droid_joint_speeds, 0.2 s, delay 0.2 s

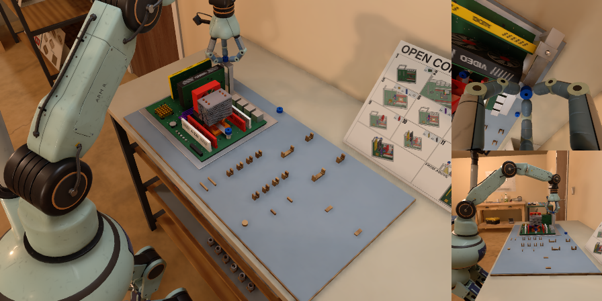R joints -19 35 62 -3 73 24, 563 198 128, 0 0 -100, 100 -7 0, 25, tips 0 -20 133, 18 10 132, -17 10 132. Torso joints 208. Base. Camera -37 -581 726, 42 56 -71, 78 -63 -4

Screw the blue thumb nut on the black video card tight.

[0.00, 0.01, -0.02, 0.01, 0.02, -2.13, 0.83, 0.000, 0.000, 0.000, 0.000, 0.000, 0.000, 0.000, 0.000, 0.000, 0.000, 0.000, 0.000, 0.00]
